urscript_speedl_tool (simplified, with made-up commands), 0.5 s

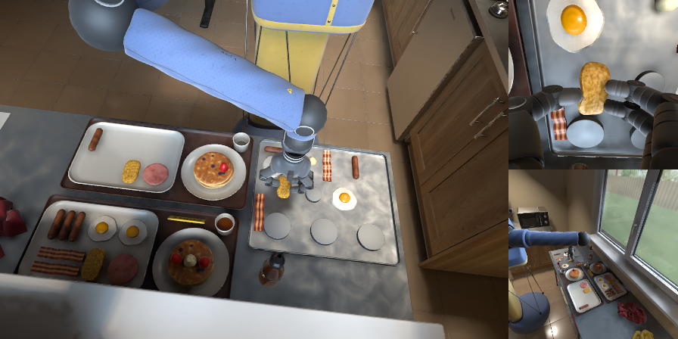R 157 888 467, 2 100 0, 99 -1 -10, 29, tips 0 -26 158, 15 24 159, -15 26 160. Base. Camera 938, 6 86 51, 100 -7 0

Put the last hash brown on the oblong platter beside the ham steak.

speedl(in_tool([0.001, -0.068, -0.117, 0.00, 0.00, 0.00]), a=5)
rq_move(208)
set_thumb([0.000, 0.000, 0.000])
set_index([0.000, 0.001, 0.003])
set_middle([0.000, 0.000, 0.000])
set_base([0.000, 0.000, -0.002])
